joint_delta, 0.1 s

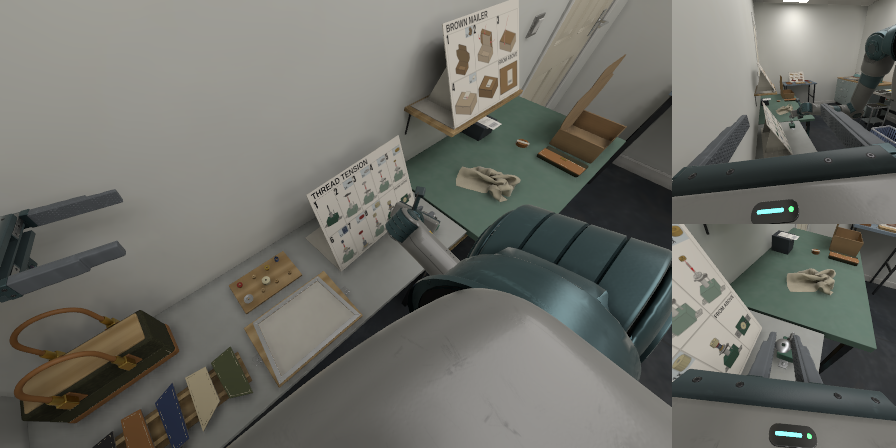R joints -18 25 12 117 -25 -87 -107, 370 -639 139, 19 -79 -58, -97 -23 0, 28. L joints 35 30 -19 105 -62 76 -46, 539 65 491, -15 -99 -7, -98 14 12, 128. Torso joints 914. Camera 112 -47 831, 47 -38 -80, -63 -78 0

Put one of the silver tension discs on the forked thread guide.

R516516533439517513518472
